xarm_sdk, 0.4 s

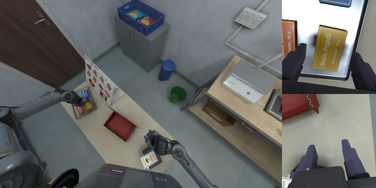R 196 -47 163, 19 29 -94, 83 -56 0, 45. L 373 552 63, 8 6 -99, 57 -82 0, 77. Base. Head 9 69. Camera 215 9 917, 36 6 -93, 15 -99 0
right.set_servo_cartesian([196.3, -47.2, 162.8, -179.8, -20.1, 56.0])
right.set_gripper_position(408)
left.set_servo_cartesian([373.3, 552.5, 62.6, -179.9, -5.8, 35.0])
left.set_gripper_position(693)
base.move(0.0, 0.0, 0.0)
head.move(8.6, 68.7)

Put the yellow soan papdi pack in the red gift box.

right.set_servo_cartesian([196.2, -48.5, 162.4, -179.9, -20.0, 56.0])
left.set_servo_cartesian([370.2, 548.7, 20.6, -179.9, -5.8, 34.0])
left.set_gripper_position(657)
base.move(0.1, -0.1, 0.0)
head.move(8.5, 68.8)
